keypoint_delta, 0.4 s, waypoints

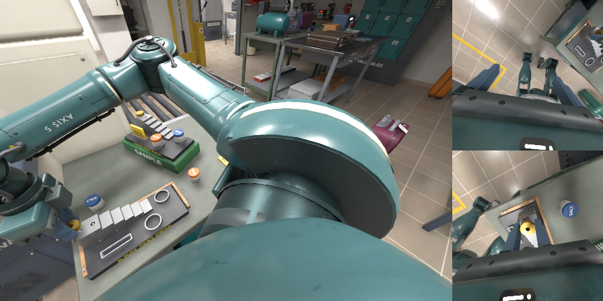R -342 372 148, -1 100 1, -49 -1 87, 28. L -325 174 -124, 0 100 0, 42 0 91, 110. Base. Head -65 43. Camera 470, 0 69 73, 100 0 0

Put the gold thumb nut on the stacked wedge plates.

R500506500496500508504500493 L500500500 B500500500
